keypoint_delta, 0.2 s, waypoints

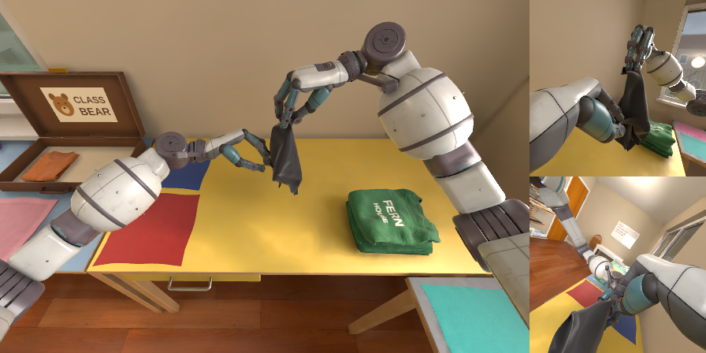R 54 318 476, -46 88 -8, -87 -47 -15, 0, tips 20 47 154, 30 62 155, 6 59 154. L -7 457 468, 80 53 -28, -55 46 -70, 7, tips 21 -43 153, 30 -70 155, 6 -72 154. Base. Head 0 48. Camera 1424, 0 74 67, 100 0 0

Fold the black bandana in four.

R500500500t506538483i498476488m501490494 L501500501504496504495503494t500496500i500507500m500505500 B500500500 E501500
